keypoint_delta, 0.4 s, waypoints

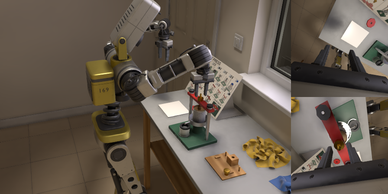R 285 818 1517, 0 100 0, -97 0 -23, 39. L 106 763 1884, 0 100 0, 62 0 -79, 52. Base. Camera 1074, 0 48 88, 100 1 0

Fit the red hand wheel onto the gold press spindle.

R501465467499501507503501494 L563570469515499482484499519 B500500500
